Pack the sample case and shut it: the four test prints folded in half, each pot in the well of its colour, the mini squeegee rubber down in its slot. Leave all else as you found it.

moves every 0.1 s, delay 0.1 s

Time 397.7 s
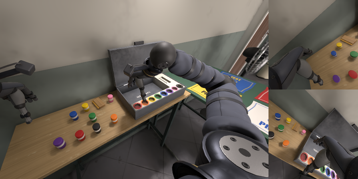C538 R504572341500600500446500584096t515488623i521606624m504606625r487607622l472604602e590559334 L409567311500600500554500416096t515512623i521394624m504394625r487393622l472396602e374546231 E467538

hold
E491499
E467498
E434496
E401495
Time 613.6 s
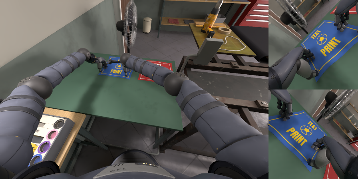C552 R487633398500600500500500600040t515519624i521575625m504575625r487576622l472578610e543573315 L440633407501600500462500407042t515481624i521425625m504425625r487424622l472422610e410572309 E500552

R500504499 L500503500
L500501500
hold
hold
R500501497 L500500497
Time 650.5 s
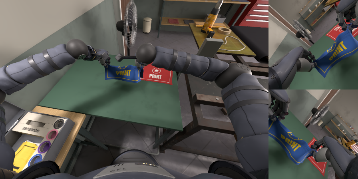C552 R509593364502599517494483598000t516551620i525560627m504571625r487559622l472561609e587561314 L461594370502599516470516406000t517455624i521440625m503448625r487449622l473447609e386561294 E500552

R515488483502497500500 L514488478502497500500
R515489483502497500500 L514488477502498500500
R514489482502497499500 L515488476502498500500
R514488481502496499500 L515488476502497500500
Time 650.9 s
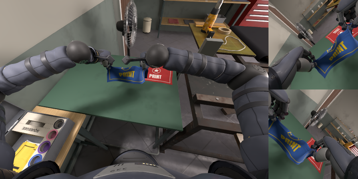C552 R515589356501598520490480597000t516551620i525560627m504571625r487559622l472561609e596560310 L467589360501598520474520406000t517455624i521440625m503448625r487449622l473447609e386560294 E500552

R515488481502496500500 L515488477502497500500
R516488482502497500500 L515488477502497500500e508492509
R515488482501497499500e519491489 L515488477502498500500
R513489484501497499500 L513490479501498500500
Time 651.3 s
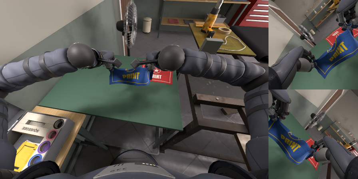C552 R522583348501597524485477596000t516551620i525560627m504571625r487559622l472561609e604558306 L474583350501597524478523405000t517455624i521440625m503448625r487449622l473447609e389558298 E500552

R511491487501498500500 L510491483501498500500
R508494490501498500500 L508494487
R506495493 L506496491501499500500
L503498495
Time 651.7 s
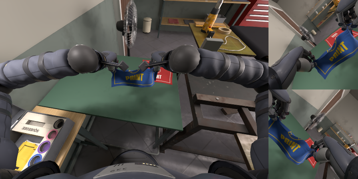C552 R526580343500597525481475595000t516551620i525560627m504571625r487559622l472561609e610556302 L478580343500597525480525405000t517455624i521440625m503448626r487449622l473447609e393556301 E500552

R500499499500500500500
hold
hold
hold
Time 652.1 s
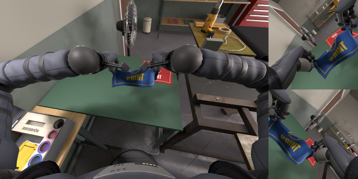C552 R526579343500597525481475595000t516551620i525560627m504571625r487559622l472561609e611555301 L478579342500597526481525405000t517455624i521440625m503448626r487449622l473447609e394555302 E500552

hold
hold
R500500500
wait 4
B500500502
B500500508
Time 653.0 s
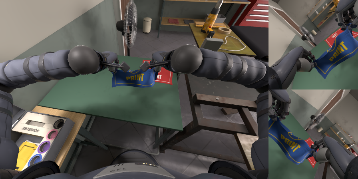C552 R526579343500597525481475595000t516551620i525560627m504571625r487559622l472561609e611555301 L478579343500597526481525405000t517455624i521440625m503448626r487449622l473447609e393555302 E500552

B500500518
B500500527
B500500535
R498500500 B500500543
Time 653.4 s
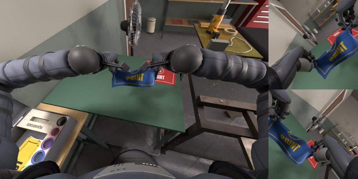C552 R526579343500597525481475595000t516551620i525560627m504571625r487559622l472561609e610555301 L478579343500597526481525405000t517455624i521440625m503448626r487449622l473447609e393555302 E500552

L499499500 B500500550
B500500556
B500500562
L499500499500499500500 B500500568
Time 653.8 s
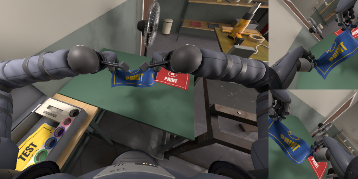C552 R526579343500597525481475595000t516551620i525560627m504571625r487559622l472561609e610555301 L478579343500597526481525405000t517455624i521440625m503448626r487449622l473447609e393555302 E500552

B500500573
B500500577
R499499500 B500500580
B500500581
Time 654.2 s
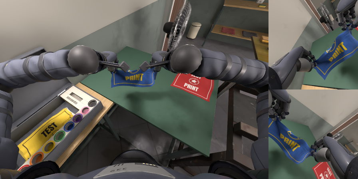C552 R526579343500597525481475595000t515551620i525559627m504571625r487559622l472561609e608555304 L478579342500597526481525405000t517455624i521440625m502448626r487449622l473447609e391555298 E500552

B500500582
R500500499 B500500583
B500500583
B500500581
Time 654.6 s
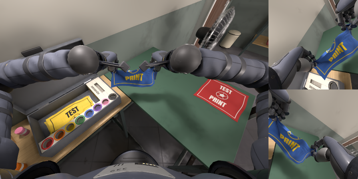C552 R526579343500597525481475595000t515551620i525559627m504571625r487559622l472561609e610555301 L478579342500597526481525405000t517455624i521440625m502448626r487449622l473447609e393555302 E500552

B500500578
B500500574
B500500570
B500500565
